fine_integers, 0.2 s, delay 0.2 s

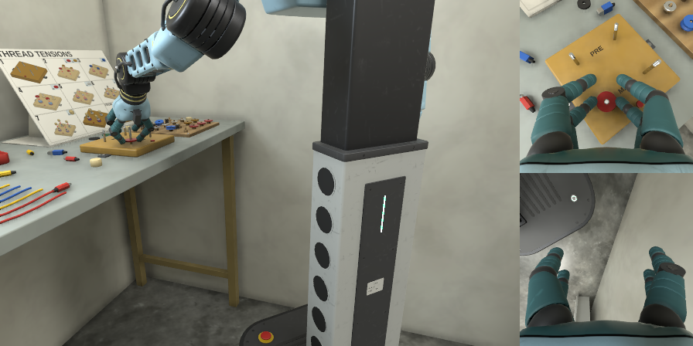R 134 -260 528, 22 -1 -98, 88 -42 20, 112, tips 19 -66 131, 19 66 131, -19 66 131, -19 -66 131. L 319 430 888, 64 10 -76, 15 -99 0, 26, tips 19 21 131, 19 -21 131, -19 -21 131, -19 21 131. Base. Camera -653 503 1076, 86 -40 -31, -42 -91 -1
13358,-26028,52787,25313,16105,2709,11170,1858,-6593,13112,1857,6573,13120,-1857,6574,13120,-1857,-6579,13117,31855,42959,88838,-28928,-2189,-10591,2560,1856,2087,13117,1857,-2093,13104,-1857,-2093,13090,-1857,2142,13056,0,0,0

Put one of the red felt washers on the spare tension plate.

13359,-26019,52790,25327,16112,2708,11170,1858,-6583,13117,1857,6567,13123,-1857,6567,13123,-1857,-6567,13123,31843,42898,88890,-28933,-2191,-10584,3876,1856,2787,13117,1857,-2793,13104,-1857,-2487,13088,-1857,2547,13048,6,-1,-3
